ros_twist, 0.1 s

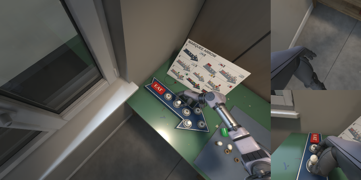R 364 -367 897, -15 47 -87, 97 24 -4, 35, tips 15 22 124, 23 72 125, 5 72 125, -11 40 66, -27 37 59. L -168 256 660, -79 -9 -61, -61 -3 79, 96, tips 15 12 123, 26 -105 124, 5 -106 125, -16 -106 122, -40 -102 103. Base. Camera 214 -15 1733, 35 -10 -93, -27 -96 0

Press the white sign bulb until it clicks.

right_twist: {linear: {x: 0.006, y: 0.004, z: 0.003}, angular: {x: -0.66, y: -0.23, z: 0.06}}
right_gripper: {position: 0.036}
right_thumb: {thumb_x: 0.000, thumb_y: 0.000, thumb_z: 0.000}
right_index: {index_x: 0.000, index_y: 0.000, index_z: 0.000}
right_middle: {middle_x: 0.000, middle_y: 0.000, middle_z: 0.000}
right_ring: {ring_x: 0.000, ring_y: 0.000, ring_z: 0.000}
right_little: {little_x: 0.000, little_y: 0.000, little_z: 0.000}
left_twist: {linear: {x: 0.000, y: 0.000, z: 0.000}, angular: {x: 0.00, y: 0.00, z: 0.00}}
left_gripper: {position: 0.096}
left_thumb: {thumb_x: 0.000, thumb_y: 0.000, thumb_z: 0.000}
left_index: {index_x: 0.000, index_y: 0.000, index_z: 0.000}
left_middle: {middle_x: 0.000, middle_y: 0.000, middle_z: 0.000}
left_ring: {ring_x: 0.000, ring_y: 0.000, ring_z: 0.000}
left_little: {little_x: 0.000, little_y: 0.000, little_z: 0.000}
cmd_vel: {linear: {x: 0.000, y: 0.000}, angular: {z: 0.00}}
